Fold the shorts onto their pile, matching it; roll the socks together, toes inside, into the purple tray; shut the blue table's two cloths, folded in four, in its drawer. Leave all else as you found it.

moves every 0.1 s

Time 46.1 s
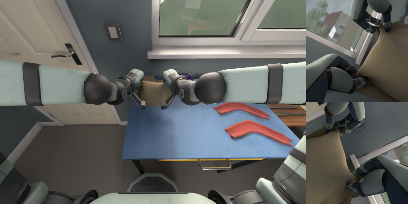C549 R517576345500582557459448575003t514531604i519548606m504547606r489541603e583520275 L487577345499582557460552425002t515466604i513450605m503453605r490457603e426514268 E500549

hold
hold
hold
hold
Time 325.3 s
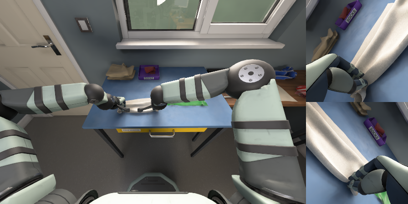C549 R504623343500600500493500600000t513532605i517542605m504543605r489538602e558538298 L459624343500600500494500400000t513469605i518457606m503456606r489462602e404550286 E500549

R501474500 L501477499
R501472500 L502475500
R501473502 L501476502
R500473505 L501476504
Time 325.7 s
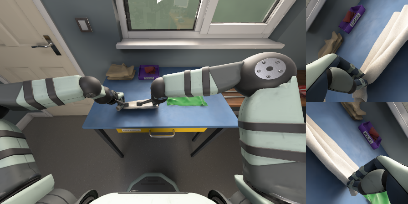C549 R504613344501600500493500600000t513533605i517542606m504543605r489538602e559532294 L459615344500600500494500400000t513469605i518457606m504456606r489462602e405545284 E500549

R500473506 L501476506
R501473508 L501476508
R501473511 L502476511
R501475514 L502477513
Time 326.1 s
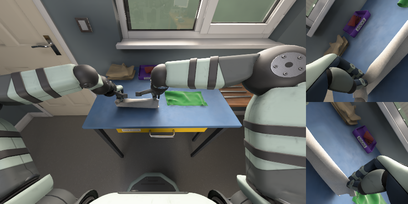C549 R504602348500600500493500600000t513533605i517542606m504543605r489538602e559528291 L459605348500600499494499400000t513469605i518457606m504456606r489462602e407540283 E500549

R501478516 L501479515
R501482517 L500484516e508499506
R501485518500500501500 L500487518
R501488521 L500490520
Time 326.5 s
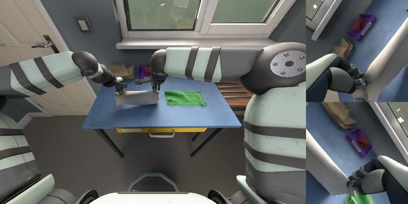C549 R504594355500600500493500600000t513533605i517542606m504543605r489538602e557527290 L459598355500600499494499400000t513469605i518457606m504456606r489462602e411539284 E500549

R502491523 L501491522
R502494520 L501494520
R501496515 L501497515
R501498508 L501498507
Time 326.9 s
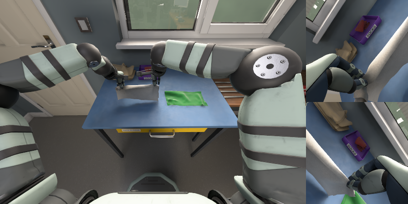C549 R504591364500600499493500600000t513533605i517542606m504543605r489538602e554529291 L459596363500600499494499400000t513469605i518457606m504456606r489462602e415538287 E500549

L500499501501500500500
hold
hold
hold
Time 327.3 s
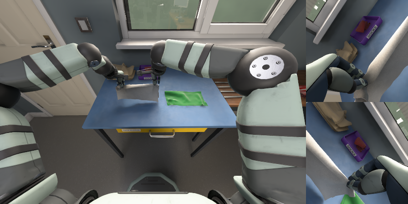C549 R504591364500600500493500600000t513533605i517542606m504543605r489538602e553529292 L459596363500600500494500400000t513469605i518457606m504456606r489462602e415538287 E500549

hold
hold
hold
L501499499
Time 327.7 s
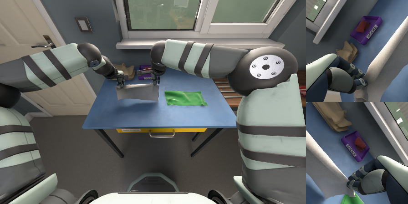C549 R504591364500600500493500600000t513533605i517542606m504543605r489538602e553530292 L459596363500600500494500400000t513469605i518457606m504456606r489462602e415538287 E500549

hold
hold
hold
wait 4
R500501494e503503502 L501503495
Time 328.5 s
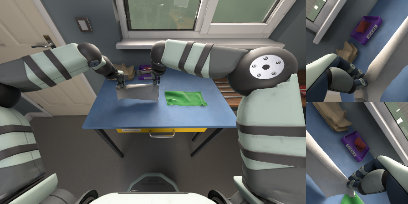C549 R504591364500600500493500600000t513533605i517542606m504543605r489538602e553530292 L459596363500600500494500400000t513469605i518457606m504456606r489462602e415538287 E500549

R500503488 L501507491
R501506482 L501511486
R500507478 L502514483500501500500
R500510476500499500500 L502516482
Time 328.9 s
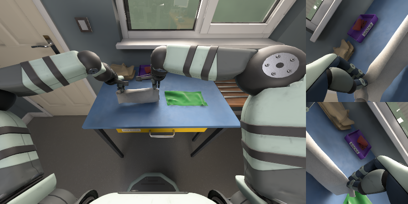C549 R504594357500600500493500600000t513533605i517542606m504543605r489538602e557529291 L459601358500600500493500400000t513469605i518457606m504456606r489462602e412540286 E500549

R500511477 L501516483
R501513479 L501515484
R501515481 L501515484
R501517481 L501515485
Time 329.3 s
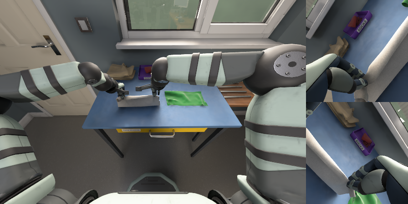C549 R504600349500600500492500600000t513533605i517542605m504543605r489538602e560528291 L460608352500600500493500400000t513469605i518457606m504456606r489462602e409542285 E500549

R501518482 L501515485
R501519482 L501514486
R501520482 L501514486
R501519482 L501514486e495509501
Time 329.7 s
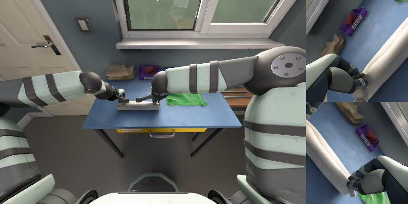C549 R504608342500600500492500600000t513533605i517542606m504543605r489538602e561529292 L460614346500600500493500400000t513469605i518457606m504456606r489462602e407544285 E500549

R501519483 L501514486e496509502
R501519483 L500513486e496507501
R501519483e496508507 L500513486e497506501
R501519483500500499500e495509507 L501513486
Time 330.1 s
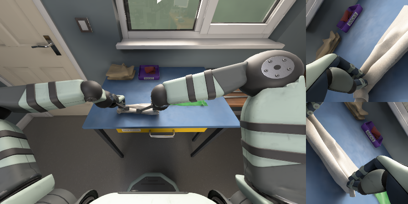C549 R504616335500600500492500600000t513533605i517542605m504543605r489538602e560532294 L460620341500600500493500400000t513469605i518457606m504456606r489462602e404547285 E500549

R500518484 L501512486
R500515487 L501510489
R501511490 L501506492
R501506494 L501503495
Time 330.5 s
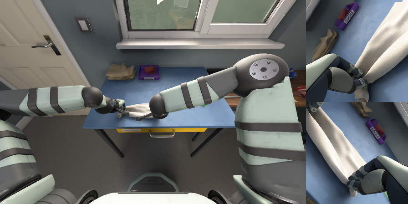C549 R504622330501600500492500600000t513533605i517542606m504543605r489538602e558534295 L460624337500600500493500400000t513469605i518457606m504456606r489462602e404549285 E500549

hold
R501499499
hold
R501498500 L501499500
R501493502502500501500 L501494501501499500500
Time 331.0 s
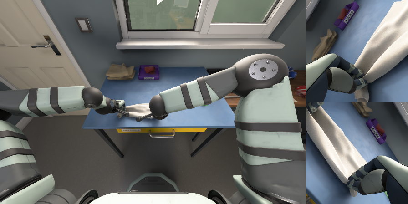C549 R504622331501600500492500600000t513533605i517542605m504543605r489538602e557534296 L460624337500600500493500400000t513469605i518457606m504456606r489462602e404549285 E500549

R501486505504500501500 L501488502504499500500
R501477509507500501500 L501481505507500500500
R501472513509500501500 L500477508509500499500
R501471515509500501500 L500475511509500499500
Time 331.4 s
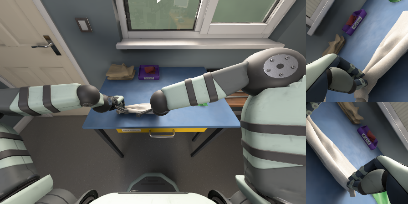C549 R504613336499599510492490599000t513533605i517542605m504543605r489538602e559530293 L459616340501600510494510401000t513469605i518457606m504456606r489462602e403546283 E500549

R501473517509501501500 L500477513509500499500
R501475519510501501500 L501479515510499500500
R501478520512500501500 L501482516512499500500
R501480521513500501500 L501483517513500499500
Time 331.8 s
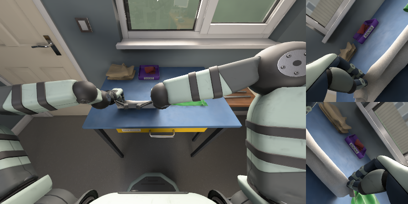C549 R504603344498597525493475596000t513533605i517542605m504543605r489538602e559527290 L460608348501597525494525403000t513469605i518457606m504456606r489462602e402545281 E500549

R501481522514500501500e499502501 L500484519514500499500e494509500
R501482523515500501500 L500486522515500499500
R501484525515500501500 L500487524515500499500
R501485527515500501500 L501487526515500499500
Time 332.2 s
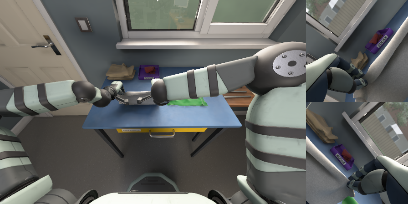C549 R504595356497589545494455589000t513533605i517542605m504543605r489538602e559527290 L459602358503590544495544411000t513469605i518457606m504456606r489462602e400548281 E500549

R502486528515500501500 L501488528515500499500
R502488529515500501500 L500489530515500499500
R501490530515500501500 L500491531515500499500
R501493525512500501500 L500493526513500499500
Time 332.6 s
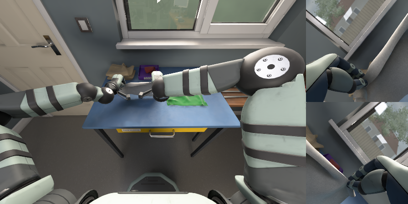C549 R504590369496578562494438578000t513533605i517542605m504543605r489538602e557530292 L459598371504579562496562421000t513468605i518457606m504456606r489462602e400553283 E500549

R502495518509500501500 L500495519509500500500
R502497509 L501497509505500500500
R501498502502499500500 L501498502
L501499499
